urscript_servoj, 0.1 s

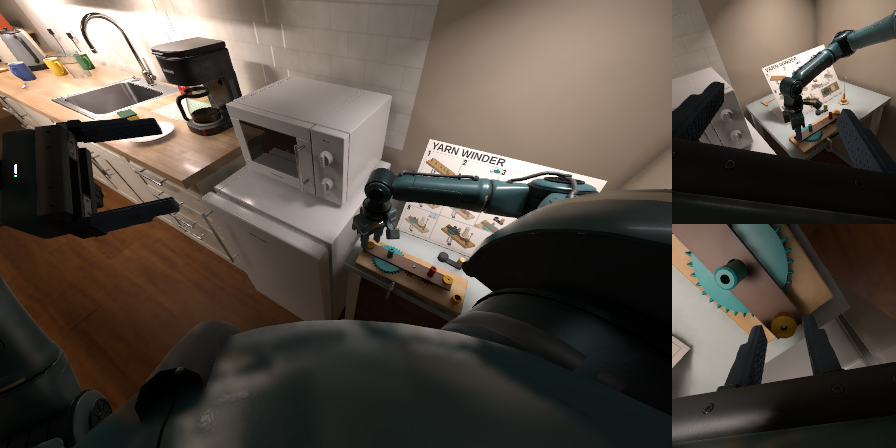R joints 44 61 -64 106 65 -82 36, 403 -310 891, 0 -1 -100, -10 100 -1, 36. L joints 35 10 -1 113 97 -89 126, 413 51 1260, -2 -100 -7, -92 4 -38, 110. Torso joints 494. Base. Head -28 49. Camera 99 -36 1419, 59 -31 -75, -46 -89 0
servoj([0.7631, 1.0603, -1.1147, 1.8446, 1.1386, -1.4230, 0.6327]) # right
rq_move(171) # right
servoj([0.6133, 0.1713, -0.0205, 1.9798, 1.7000, -1.5538, 2.1970]) # left
rq_move(0) # left
set_torso([0.494])
set_base([0.000, 0.000, 0.0000])
set_head([-0.4804, 0.8490])

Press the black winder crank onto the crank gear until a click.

servoj([0.7974, 1.0835, -1.0874, 1.8891, 1.1787, -1.4789, 0.6427]) # right
